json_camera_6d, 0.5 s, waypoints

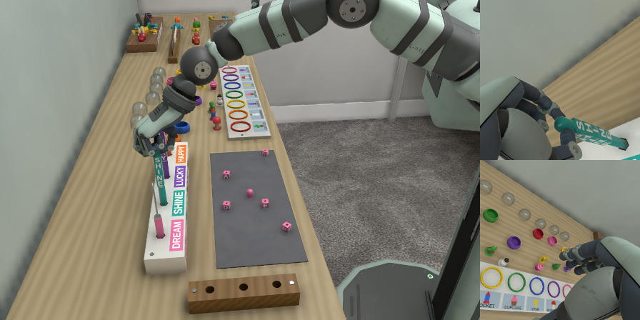R 85 -436 1167, 1 84 54, -89 -24 39, 81, tips 13 -10 103, 18 89 104, 3 90 105, -11 90 102. L -167 -8 818, 1 84 55, 91 -24 35, 3, tips 15 -28 91, 15 -49 92, 6 -36 55, -8 -34 50. Base. Camera 600, -1 -84 -54
{"right": {"position": [0.085, -0.436, 1.167], "rotation": [-0.463, 0.486, -0.741, -0.887, -0.245, 0.393], "gripper": 0.081, "thumb": [0.013, -0.010, 0.103], "index": [0.018, 0.089, 0.104], "middle": [0.003, 0.090, 0.105], "ring": [-0.011, 0.090, 0.102]}, "left": {"position": [-0.167, -0.008, 0.818], "rotation": [-0.422, -0.495, 0.759, 0.906, -0.236, 0.350], "gripper": 0.003, "thumb": [0.015, -0.028, 0.091], "index": [0.015, -0.049, 0.092], "middle": [0.006, -0.036, 0.055], "ring": [-0.008, -0.034, 0.050]}, "base": [0.000, 0.000, 0.000]}

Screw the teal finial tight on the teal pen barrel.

{"right": {"position": [0.085, -0.436, 1.167], "rotation": [-0.463, 0.488, -0.740, -0.886, -0.245, 0.393], "gripper": 0.081, "thumb": [0.013, -0.010, 0.103], "index": [0.018, 0.089, 0.104], "middle": [0.003, 0.090, 0.105], "ring": [-0.011, 0.090, 0.102]}, "left": {"position": [-0.167, -0.008, 0.817], "rotation": [-0.135, -0.541, 0.830, 0.991, -0.080, 0.109], "gripper": 0.000, "thumb": [0.017, -0.050, 0.075], "index": [0.020, -0.028, 0.075], "middle": [0.006, -0.037, 0.053], "ring": [-0.008, -0.035, 0.048]}, "base": [0.000, 0.000, -0.001]}
